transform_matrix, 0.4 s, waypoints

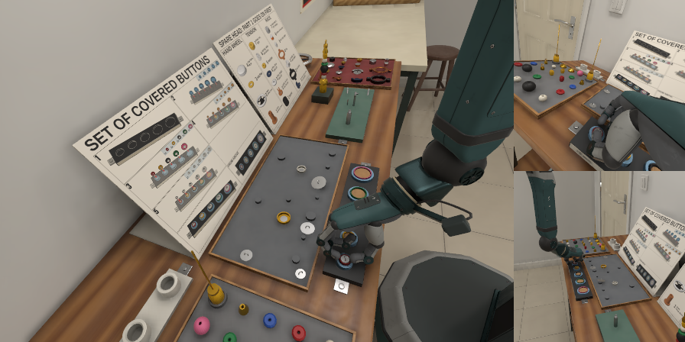R 330 403 22, -10 40 -91, 88 46 10, 5, tips 17 32 106, 18 62 108, 7 43 72. Camera 253 643 474, 55 -49 -68, -74 -67 -12
matrix: -0.457 0.884 -0.099 0.330 0.797 0.457 0.395 0.403 0.395 0.102 -0.913 0.022; gripper: 0.005; thumb: 0.017 0.032 0.106; index: 0.018 0.062 0.108; middle: 0.007 0.043 0.072

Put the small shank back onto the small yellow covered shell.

matrix: -0.439 0.893 -0.103 0.333 0.803 0.441 0.402 0.407 0.404 0.094 -0.910 0.035; gripper: 0.007; thumb: 0.017 0.031 0.106; index: 0.018 0.063 0.108; middle: 0.007 0.044 0.074
